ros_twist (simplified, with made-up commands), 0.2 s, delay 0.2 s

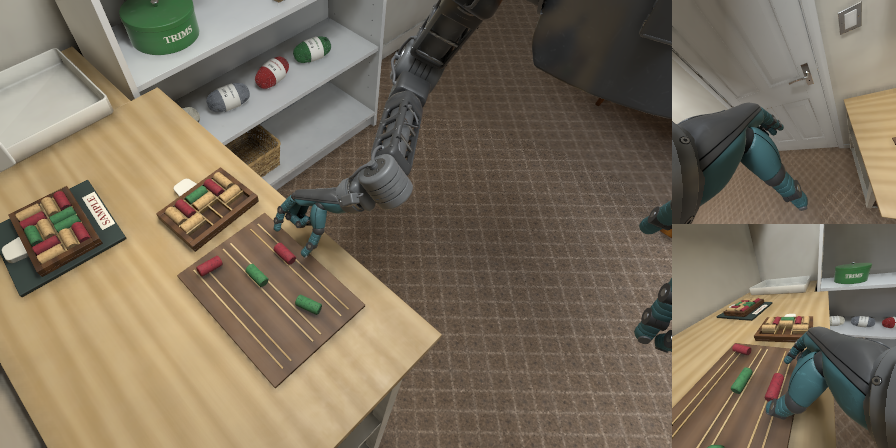R 422 -415 56, 63 -16 -76, -25 -97 0, 44, tips 15 6 125, 15 87 125, 6 43 74, -10 40 66. L 493 54 454, 5 -11 -99, -98 -19 -3, 96, tips 15 12 123, 21 -106 124, 4 -106 125, -13 -107 122. Base. Camera 808 -76 817, -49 -30 -82, -52 85 -1

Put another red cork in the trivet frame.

right_twist: {linear: {x: 0.024, y: -0.009, z: -0.038}, angular: {x: 0.00, y: 0.00, z: -0.02}}
right_gripper: {position: 0.037}
right_thumb: {thumb_x: 0.000, thumb_y: 0.021, thumb_z: 0.000}
right_index: {index_x: 0.000, index_y: -0.030, index_z: 0.000}
right_middle: {middle_x: 0.000, middle_y: 0.000, middle_z: 0.000}
right_ring: {ring_x: 0.000, ring_y: 0.000, ring_z: 0.000}
left_twist: {linear: {x: 0.000, y: 0.000, z: 0.000}, angular: {x: 0.00, y: 0.00, z: 0.00}}
left_gripper: {position: 0.096}
left_thumb: {thumb_x: 0.000, thumb_y: 0.000, thumb_z: 0.000}
left_index: {index_x: 0.000, index_y: 0.000, index_z: 0.000}
left_middle: {middle_x: 0.000, middle_y: 0.000, middle_z: 0.000}
left_ring: {ring_x: 0.000, ring_y: 0.000, ring_z: 0.000}
cmd_vel: {linear: {x: 0.000, y: 0.000}, angular: {z: 0.00}}
